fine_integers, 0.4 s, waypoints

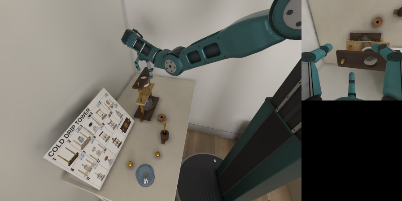R 435 -414 1012, -7 -14 -99, 70 69 -15, 112, tips 0 -64 153, 56 32 152, -56 32 153. Base. Camera 351 324 1474, 9 -71 -70, -100 -5 -7
43473,-41408,101228,-11984,-28800,2405,11244,0,-6396,15277,5598,3232,15222,-5625,3247,15287,0,0,0

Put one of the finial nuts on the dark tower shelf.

43690,-38944,104426,-11245,-30010,3227,9265,0,-5278,15276,4453,2606,15235,-4717,2743,15288,4,0,1
